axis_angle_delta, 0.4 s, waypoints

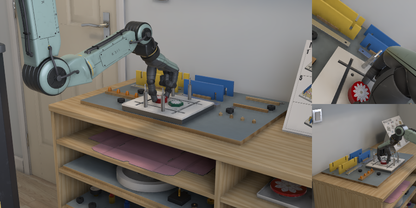R 548 46 62, -1 0 -100, 100 5 -1, 25, tips 19 26 149, 20 87 150, 8 54 76, -13 52 67. Base. Camera -442 -1012 495, 64 70 -31, 74 -68 0

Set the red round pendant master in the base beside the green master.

position: 0.0 0.0 -0.6; gripper: 1.0; thumb: 0.1 1.7 -0.3; index: 0.2 -1.6 -0.3; middle: 0.0 0.0 0.0; ring: 0.0 0.0 0.0
base: 0.0 0.0 0.0
